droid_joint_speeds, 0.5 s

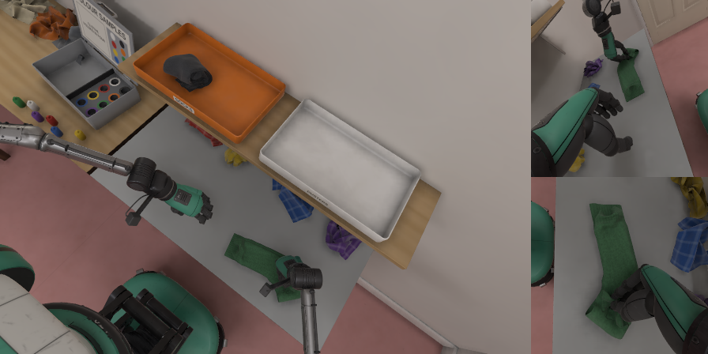R joints 59 61 -62 101 74 -75 -19, 464 -283 33, -25 -35 -90, 53 73 -43, 0, tips 16 38 124, 22 51 126, 3 46 125, -12 47 122, -28 49 109. L joints -54 133 52 119 107 -30 -12, 434 56 142, -1 0 -100, -34 94 0, 49, tips 15 -15 124, 21 -79 126, 4 -79 126, -13 -80 122, -27 -82 109. Torso joints 224. Base. Camera 322 -179 978, 38 15 -91, 58 -81 11

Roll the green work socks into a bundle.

[-0.13, 0.14, 0.09, 0.08, 0.15, 0.34, -0.11, 0.68, -0.014, -0.116, 0.051, 0.006, 0.092, 0.027, -0.001, 0.068, 0.015, 0.000, 0.041, 0.000, -0.001, 0.041, 0.000, 0.00, 0.00, 0.00, 0.00, 0.00, 0.00, 0.00, 0.48, 0.000, 0.000, 0.000, 0.000, 0.000, 0.000, 0.000, 0.000, 0.000, 0.000, 0.000, 0.000, 0.000, 0.000, 0.000, 0.000, 0.000, 0.000, 0.000]
